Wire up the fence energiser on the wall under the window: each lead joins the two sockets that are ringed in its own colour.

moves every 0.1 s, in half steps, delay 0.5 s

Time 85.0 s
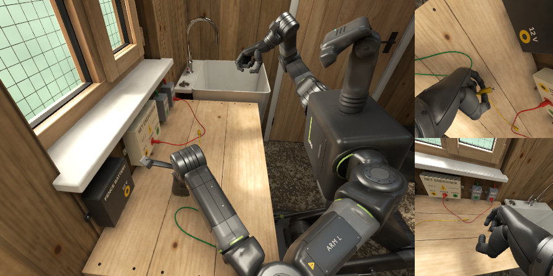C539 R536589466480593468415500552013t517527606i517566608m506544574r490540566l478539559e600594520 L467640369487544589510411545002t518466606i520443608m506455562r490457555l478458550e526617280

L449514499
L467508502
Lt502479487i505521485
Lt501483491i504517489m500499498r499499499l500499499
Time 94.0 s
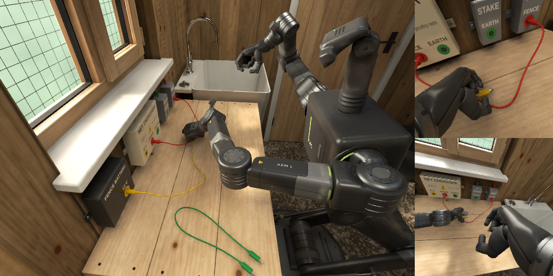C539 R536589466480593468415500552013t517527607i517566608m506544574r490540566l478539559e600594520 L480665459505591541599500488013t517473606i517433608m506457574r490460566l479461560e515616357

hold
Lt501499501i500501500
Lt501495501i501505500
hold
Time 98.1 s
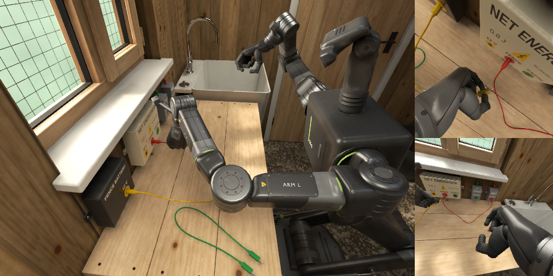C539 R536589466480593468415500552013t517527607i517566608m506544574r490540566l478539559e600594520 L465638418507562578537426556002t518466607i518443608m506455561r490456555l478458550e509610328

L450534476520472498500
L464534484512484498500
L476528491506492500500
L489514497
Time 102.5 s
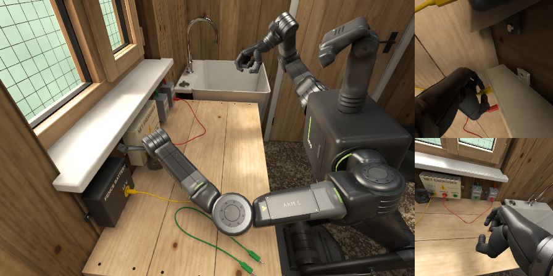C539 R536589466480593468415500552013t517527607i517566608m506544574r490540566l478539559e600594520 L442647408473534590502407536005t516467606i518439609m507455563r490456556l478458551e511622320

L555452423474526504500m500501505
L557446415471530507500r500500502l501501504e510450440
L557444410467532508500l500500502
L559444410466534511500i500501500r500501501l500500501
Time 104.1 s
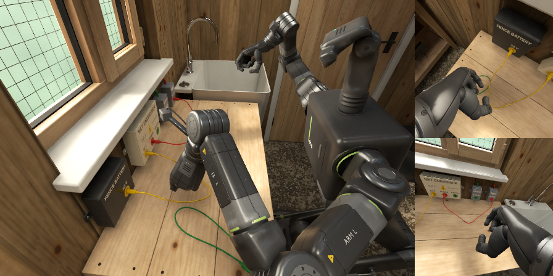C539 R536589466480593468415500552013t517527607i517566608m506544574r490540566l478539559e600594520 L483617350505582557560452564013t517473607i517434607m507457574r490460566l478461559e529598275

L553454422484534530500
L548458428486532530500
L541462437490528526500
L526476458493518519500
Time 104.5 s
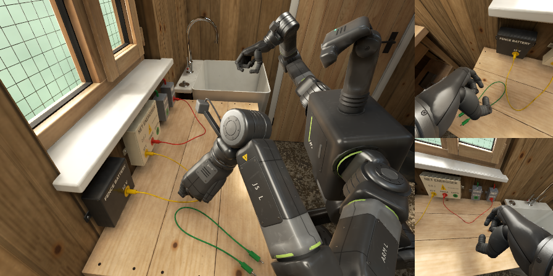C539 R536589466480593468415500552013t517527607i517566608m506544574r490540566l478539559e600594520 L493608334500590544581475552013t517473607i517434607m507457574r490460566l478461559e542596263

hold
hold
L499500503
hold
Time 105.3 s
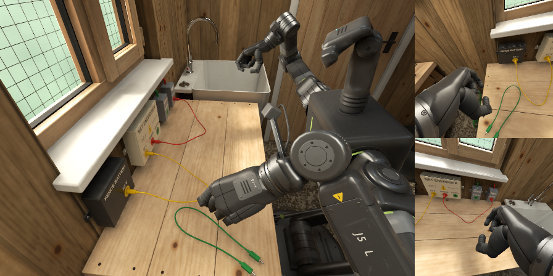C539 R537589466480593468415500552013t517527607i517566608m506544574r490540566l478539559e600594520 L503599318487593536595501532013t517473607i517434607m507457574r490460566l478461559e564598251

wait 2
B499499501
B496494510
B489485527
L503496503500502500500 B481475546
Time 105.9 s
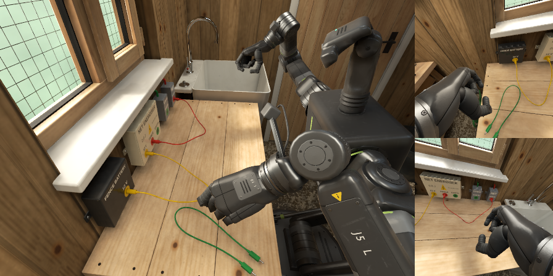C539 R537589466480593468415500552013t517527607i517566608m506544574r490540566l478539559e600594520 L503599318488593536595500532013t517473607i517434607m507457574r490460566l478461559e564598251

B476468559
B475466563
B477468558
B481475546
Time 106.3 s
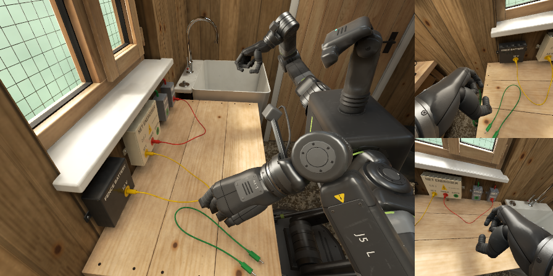C539 R535589465481593468413500549013t517527607i517566608m506544574r490540566l478539559e598594522 L506600316487592536594500535013t517473607i517434607m507457574r490460566l478461559e570598251

B489485528
hold
hold
hold
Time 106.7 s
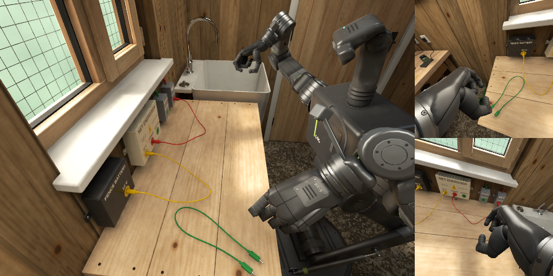C539 R535589464487593465406499534013t517527607i517566608m506544574r490540566l478539559e586594530 L531599313481592533587501549013t517473607i517434607m507457574r490460566l478461559e604598259

hold
hold
hold
hold
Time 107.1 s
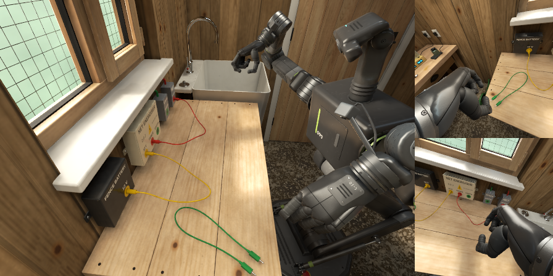C539 R533589463489593464404500529013t517527606i517566608m506544574r490540566l478539559e581594532 L537599312479592532584500554013t517473607i517434607m507457574r490460566l478461559e614598262

hold
hold
R496506474500494500500
R491516446501488502500
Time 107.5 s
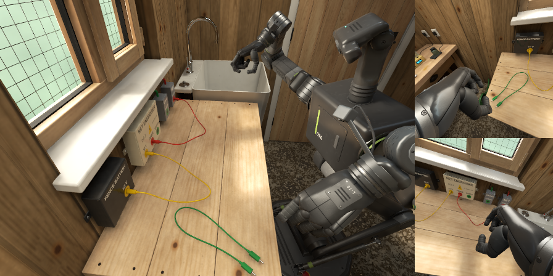C539 R533589463489593464404499529013t517527607i517566608m506544574r490540566l478539559e581594532 L537599312479592532584500554013t517473607i517434607m507457574r490460566l478461559e613598262

R486526416501482502500
R483530400499478504500
R480534387499474504500
R481540376499472504500e419472450
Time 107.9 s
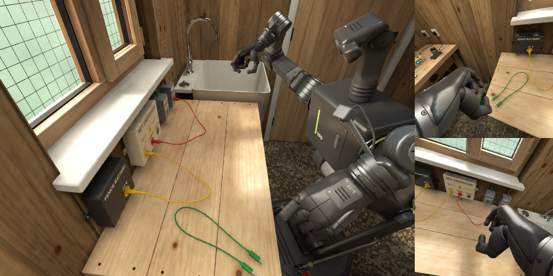C539 R533589462489593464404499529013t517527606i517566608m506544574r490540566l478539559e581594531 L537599312480592532584500554013t517473607i517434607m507457574r490460566l478461559e613598262

R481544368499472504500
R483542369497472505500
R485542368497470505500
R488544370497470505500
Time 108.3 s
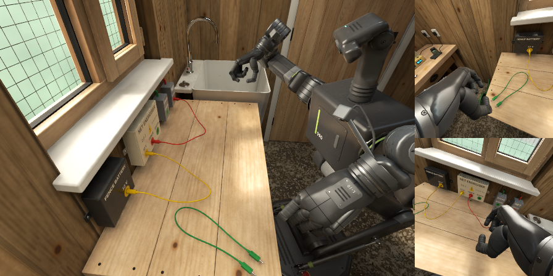C539 R530595445492593463401497515013t517527606i517566608m506544574r490540566l478539559e570590527 L537599312480593532584500554013t517473607i517434607m507457574r490460566l478461559e613598262

R488546370497470505500e416500409
R488548370497470505500e422508407
R490548371497470505500e430512407
R493550372496470506500
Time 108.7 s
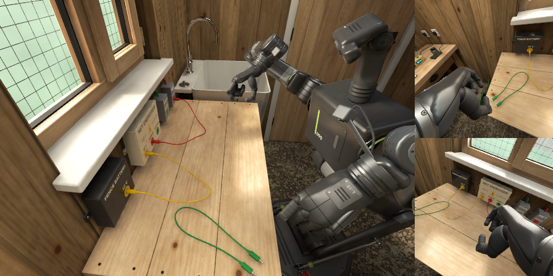C539 R526603420497592462400495496013t517527606i517566608m506544574r490540566l478539559e552586514 L537599312480593532584500554013t517473607i517434607m507457574r490460566l478461559e613599262

R495550372496472506500
R495552372495472504500
R495552373495470504500e459536400
R496556375496470506500e468536401
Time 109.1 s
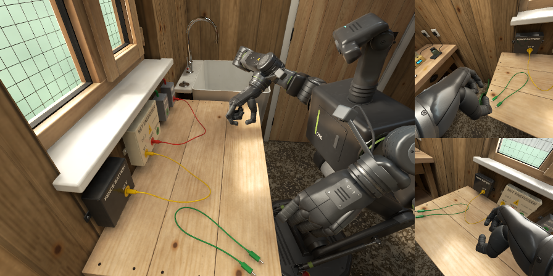C539 R524613395502592461403492477013t517527606i517566608m506544574r490540566l478539559e537587496 L537599312480592532584500554013t517473607i517434607m507457574r490460566l478461559e613598262

R498558377496470506500
R500562376496470506500
R501564378495472504500
R501568380495472504500e495546401
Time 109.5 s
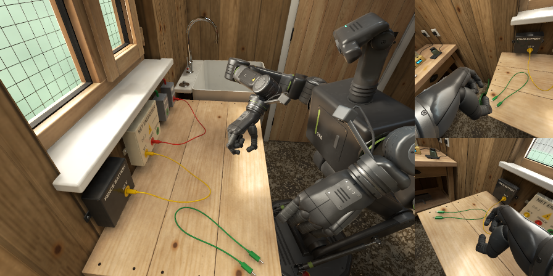C539 R523623370508591460410490459013t517527606i517566608m506544574r490540566l478539559e527593477 L537600312480593532584500554013t517473607i517434607m507457574r490460566l478461559e613598262

R502570388495474504500
R504570400495476504500
R504570415497480503500
R502566434497484503500
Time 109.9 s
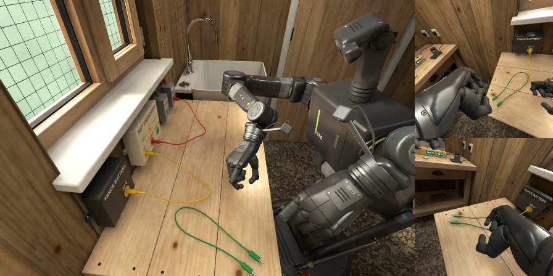C539 R524634346514591460420487442013t517527606i517566608m506544574r490540566l478539559e523601458 L537599312480593532584500554013t517473607i517434607m507457574r490460566l478461559e613598262

R501560456497488503500
R502552472e510528472
R500530487e505514484
R501510497500500500500e501504491
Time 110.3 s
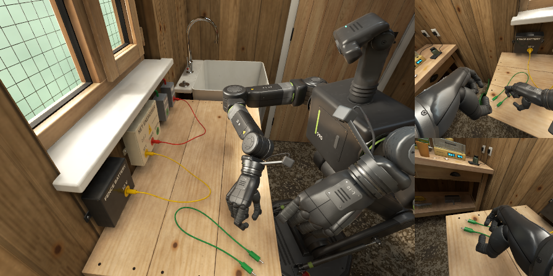C539 R525648326519590461431484430013t517527606i517566608m506544574r490540566l478539559e524610442 L537599312480592532584500554013t517473607i517434607m507457574r490460566l478461559e613598262

R499500503
hold
hold
R506506500498502501500
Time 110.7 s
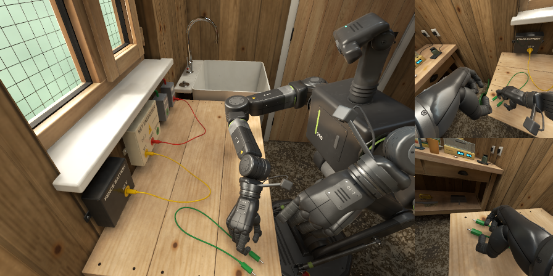C539 R525658319520590461435483426013t517527606i517566608m506544574r490540566l478539559e526615435 L537599312480592532584500554013t517473607i517434607m507457574r490460566l478461559e613598262

R512516498499506503500
R513524496
R510524493
R506520494
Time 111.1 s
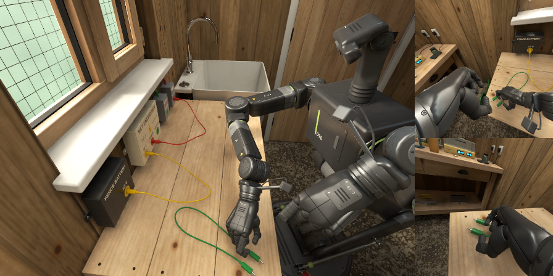C539 R525658319520590461435483426013t517527606i517566608m506544574r490540566l478539559e526616435 L537599312480592532584500554013t517473607i517434607m507457574r490460566l478461559e613598262

R504516494e508522491
R503510497e508524493
R504506499e509526495
Re505518496
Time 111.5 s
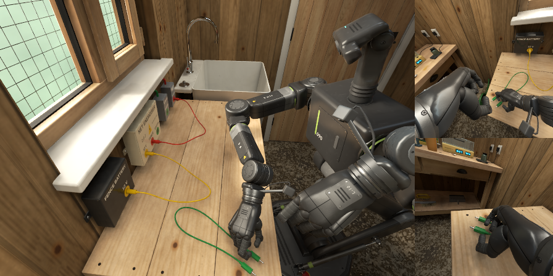C539 R527662318519590461433482428013t517527606i517566608m506544574r490540566l478539559e527619434 L537599312480592532584500554013t517473607i517434607m507457574r490460566l478461559e613598262

hold
hold
hold
hold
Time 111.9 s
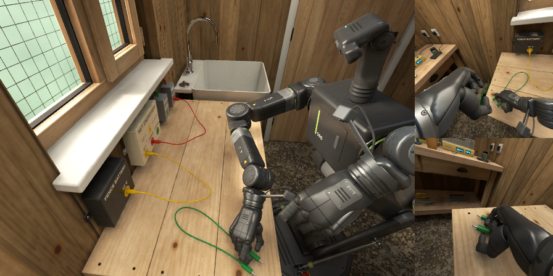C539 R527665317519590460433482428013t517527606i517566608m506544574r490540566l478539559e528623433 L537599312480592532584500554013t517473607i517434607m507457574r490460566l478461559e613598262

Rt500505501i501495500
hold
Ri501495500
Ri500495500
Ri500495500
Rt499502500i500495500
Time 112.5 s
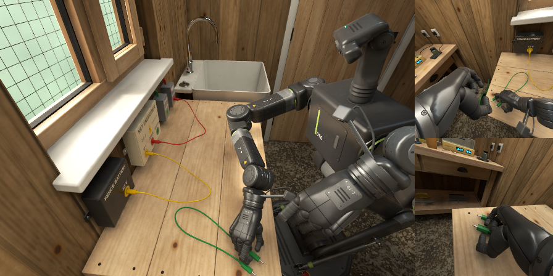C539 R527665317519590461433482428012t517528606i517566608m506544574r490540566l478539559e528624433 L537599312480592532584500554013t517473607i517434607m507457574r490460566l478461559e613598262

Ri500501500
Rt500509495i502491495m500500498r500500499l501500499
Rt502518489i504482488m500500497r500500497l501500497
Rt503524483i506476481m500500497
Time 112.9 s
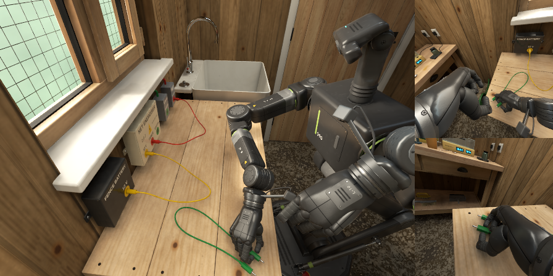C539 R527665317519590461433482428005t518532607i518560608m506544574r490540566l478539559e528624433 L537599312480592532584500554013t517473607i517434607m507457574r490460566l478461559e613598262

Rt503524484i505477482m500500497r500500497
Rt503525484i506475482m500500497r500500497l500500498
Rm500500497l500500498
Rt502524483i506475481m500500497r500500497l501501498
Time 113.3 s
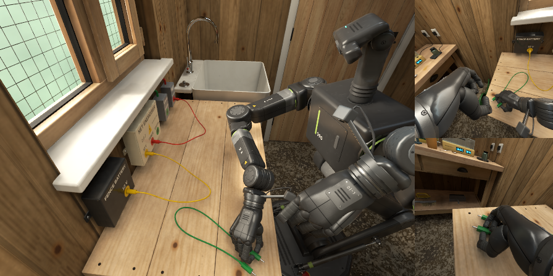C539 R527665317519590461433482428002t518534606i519558608m506544573r490540566l479539559e528624433 L537599312480592532584500554013t517473607i517434607m507457574r490460566l478461559e613598262

Rm500500497r500500497l501501498
hold
Ri506475480m500500497r500501497l500500498
hold
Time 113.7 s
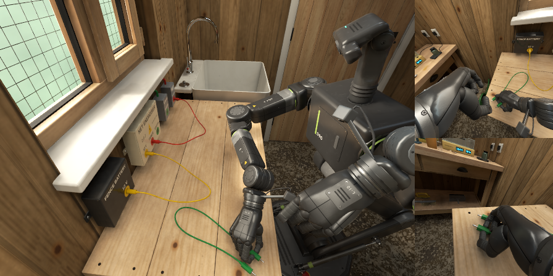C539 R527665317518590461433482428001t519535606i518558608m506544569r490540562l479540556e528624433 L537599312480592532584500554013t517473607i517434607m507457574r490460566l478461559e613598262

hold
R511490503m500501498r499501499l500501499
R527478504501502497500
R547460516503508497500t502524483r500501499
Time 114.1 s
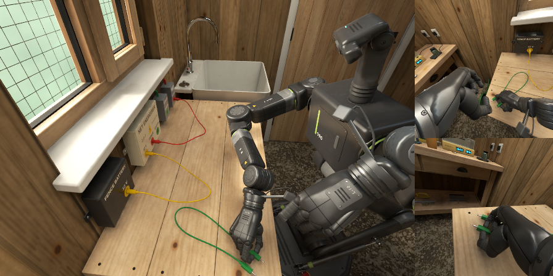C539 R527665317518590461433482428001t519535606i518558608m507544565r491540558l479540552e528624433 L537599312480592532584500554013t517473607i517434607m507457574r490460566l478461559e613598262

R559448534504514494500t501520487i505478484m500501499r500501499l500501499
R563442560508524491500t500516490i504481487m500501498r500501498l500501498
R558442584512532486500t500513492i504483489e489470525
R550446604515540482500t501516490i504481487m500499500r500502499e487468531
R541452615514544479500t502519488i505479485m500499501l500500501e487468538
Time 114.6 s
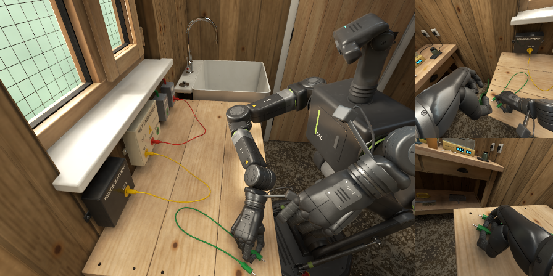C539 R530663317519590461433483428001t519535606i518558608m507545563r490541557l479541551e528624433 L537600312480592532584500554013t517473607i517434607m507457574r490460566l478461559e613598262

R531460622514546477500t502522485i506477482r500501501
R521466624513546475500t502525483i506476480
R515470625512548473500i506475480
R509472627510548474500e493482563
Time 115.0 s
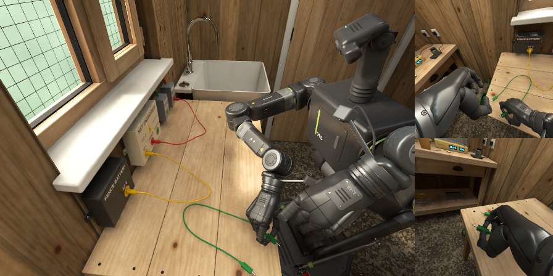C539 R541653329519591463421491440002t519535606i518558608m507546561r490542555l478542550e526619438 L537599312480592532584500554013t517473607i517434607m507457574r490460566l478461559e613598262

R505476627508548472500e493462578
R498478626506548473500e497462589
R494482626504550472500e506460603
R492484625501550470500e516468615
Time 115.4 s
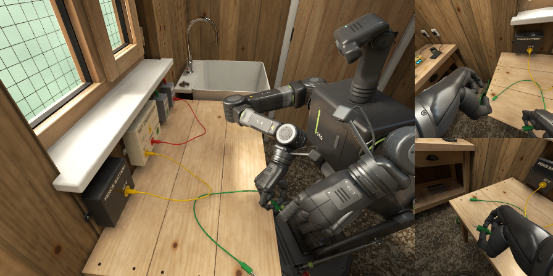C539 R547646351521591464406508466002t519535606i518558608m507545562r490543556l478542551e524617447 L537599312480592532584500554013t517473607i517434607m507457574r490460566l478461559e613598262

R487486624499550471500e527480624
R485488623495550472500e540498630
R478490622493550473500
R475490619491550471500
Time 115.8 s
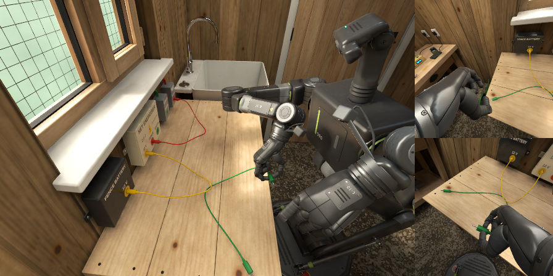C539 R548641374525588460403526496002t519535606i518558608m507545562r490543556l478542551e524611464 L537599312480592532584500554013t517473607i517434607m507457574r490460566l478461559e613598262

R471492619489550472500
R468494617488550475500t502522485i506477481
R463496615484550478500t501518489i505480485m500501499r499501499l500500499
R458496610483550478500t500514492i504483488m500501498r499501498
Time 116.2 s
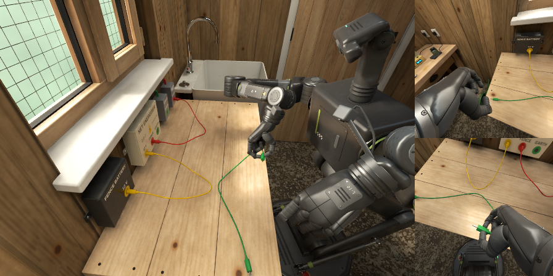C539 R545639396525582449413543526002t519535606i518558608m507545562r490543556l478542551e531609488 L537599312480592532584500554013t517473607i517434607m507457574r490460566l478461559e614598262

R452498606481550479500t500511494i503486491m500501499
R446500601479550481500r500499500
R438502595478550484500m500499501l501500501
R431504592479550486500
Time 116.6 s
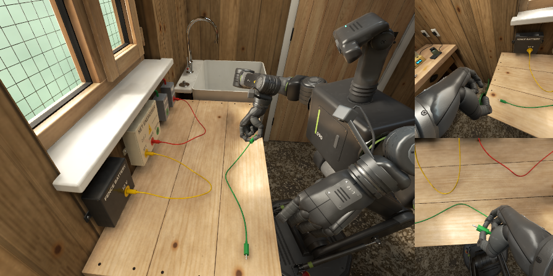C539 R539637418520574435434559547002t519535606i518558608m507545562r490543556l478542551e550611514 L537599312480592532584500554013t517473607i517434607m507457574r490460566l478461559e614598262

R419508583477550488500m500499501r500500501
R412510572476550491500t500515492i503484488m500500501
R399512558475548493500t501517490i504482486
R386514545475546493500t501520488i504479484
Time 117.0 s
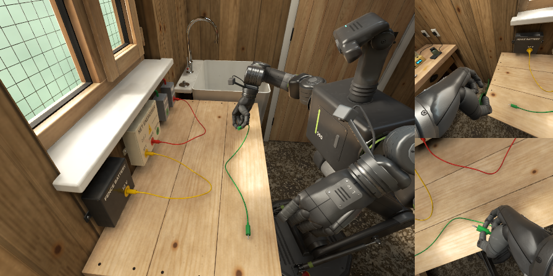C539 R529637437505562422460573556003t518534606i519557608m506546561r490543555l477542550e573608529 L537599312480592532584500554013t517473607i517434607m507457574r490460566l478461559e614598262

R374518526478542497500t502522486i505477482
R365520505480538498500t503525484i506476479
R362520483485530500500i506475479
R361520465487524500500
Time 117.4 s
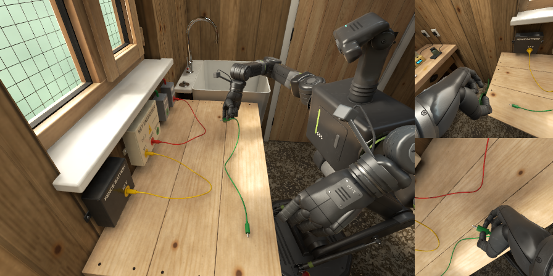C539 R513638452483550415484584552002t518534606i519557608m507545562r490543556l478542551e581607532 L537599312480592532584500554013t517473607i517434607m507457574r490460566l478461559e614598262

R369518452490518501500e398536432
R384516445494514502500e405526427
R401512446497508503500e419516429
R420508448499504503500
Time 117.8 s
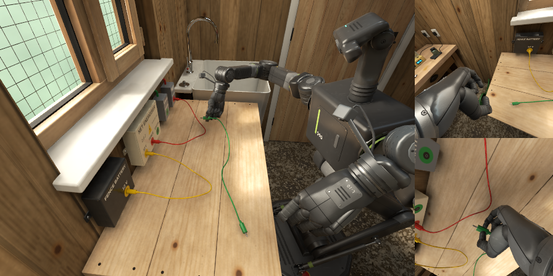C539 R488641457462538416499591542002t519534606i518557608m507545562r490543556l478542551e569613527 L537599312480593532584500554013t517473607i517434607m507457574r490460566l478461559e614598262

R440504456
R455504464
R472502478500502500500t502524484
Rt501521488i505478483r500501499
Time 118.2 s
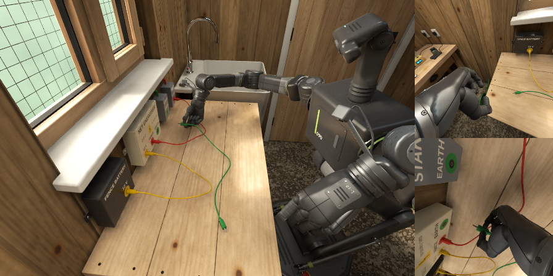C539 R463645449453533418503593536002t519534606i518557608m507545562r490543556l478542551e551619514 L537599312480593532584500554013t517473607i517434607m507457574r490460566l478461559e613598262

Rt500516491i504482487m500501498r500501498l500500499
Rt499512494i503485490
Rt500511495i503486491m500500499r500500499
Rm500499501r500500501
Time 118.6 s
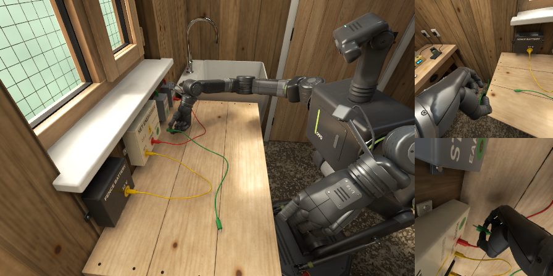C539 R452647441452533419503593536002t519534606i518557608m507545562r490543556l478542551e543621505 L537599312480593532584500554013t517473607i517434607m507457574r490460566l478461559e614598262

hold
R501498502
hold
hold
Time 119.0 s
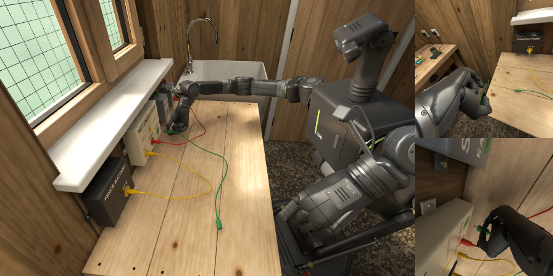C539 R451647440451533419503593535003t518534607i519557608m507546561r490544554l478542550e543621504 L537599312480592532584500554013t517473607i517434607m507457574r490460566l478461559e614598262

hold
R490498503500498500500
R479500507
R477498505499498498500
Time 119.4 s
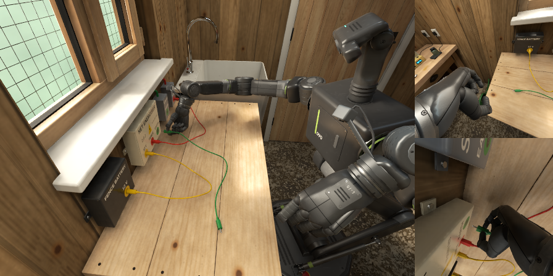C539 R451647440451533419504593535002t518534607i518557608m507545562r490544555l478542550e543621504 L537599312480592532584500554013t517473607i517434607m507457574r490460566l478461559e614598262

R482500504
R490498501
R494498502
R495496504
R495498504
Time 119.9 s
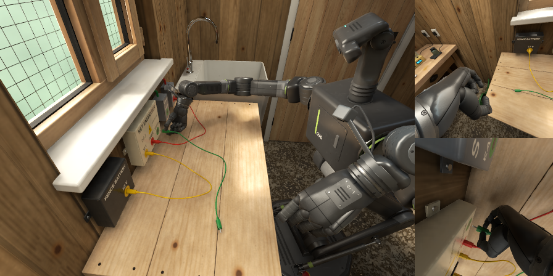C539 R448647441452533418504593535002t518534607i518557608m507545562r490544555l478542550e541621502 L537599312480593532584500554013t517473607i517434607m507457574r490460566l478461559e614598262

Rt501513493i504485489m500500501l501499501
Rt502516491i504483487r500499500
Rt502518489i504481485
Rt503521488i505479483
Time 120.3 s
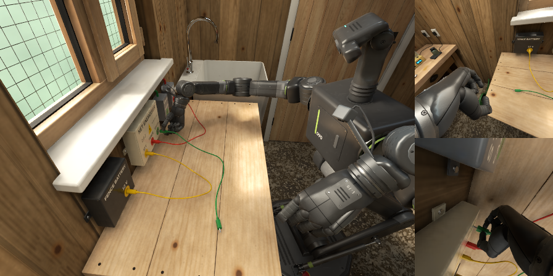C539 R446647441453533418504593535003t518534607i518557608m507545562r490544555l478542550e540620501 L537599312480592532584500554013t517473607i517434607m507457574r490460566l478461559e614598262

Rt503523486i506477481
Rt504525483i506475478
hold
hold
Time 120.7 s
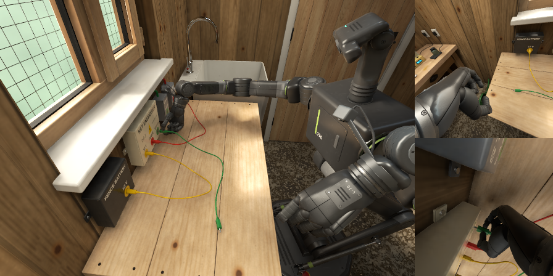C539 R446647441453533418504593535002t518534606i519557608m507545563r490543556l478541550e539620500 L537599312480592532584500554013t517473607i517434607m507457574r490460566l478461559e614598262

R499496503
R497496503
R492496502
R489494504
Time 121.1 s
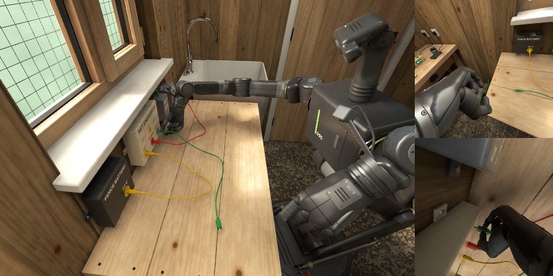C539 R445647441453533418504593535002t518534606i518557608m507545563r490543556l478541550e539620500 L537599312480592532584500554013t517473607i517434607m507457574r490460566l478461559e614598262

R489494504
R487492504
R485492505
R482492504
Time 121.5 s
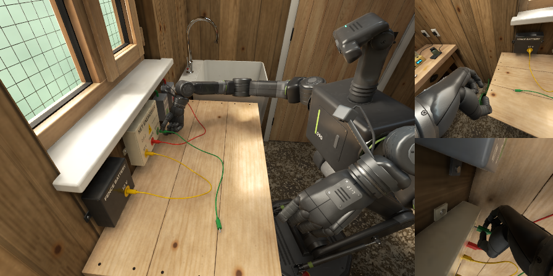C539 R445647441453533418504593535002t518534606i518557608m507545563r490543556l478541550e539620500 L537599312480592532584500554013t517473607i517434607m507457574r490460566l478461559e614598262

R480492504t504524485
R480490504
R482490504t504525483i506475481
hold
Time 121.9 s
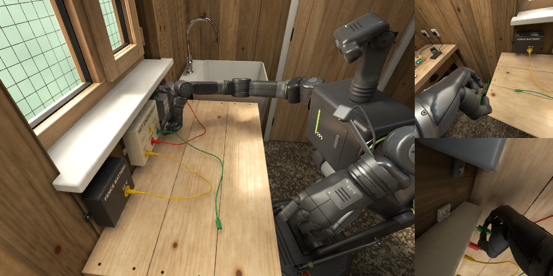C539 R444647441453533418505593535002t517535606i518558608m507545563r490543556l478541550e538620498 L537599312479592532584500554013t517473607i517434607m507457574r490460566l478461559e613598262

hold
R486492502t505523485i506475482
R496494501t503512494i503486493
R504498501t501500500i500499500
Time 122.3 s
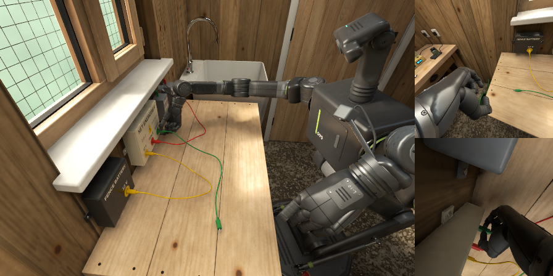C539 R443647441453534418505593536001t516536606i518558608m507545563r490543556l478541550e537620497 L537599312479592532584500554013t517473607i517434607m507457574r490460566l478461559e613598262

R510498499t500499500i500501500
R516498497t500498500i500502500
R528496497t500498500i500502500
R543494503t499496501i499503500
R551488515t500493500i499507499m500499505r500499502l500500503
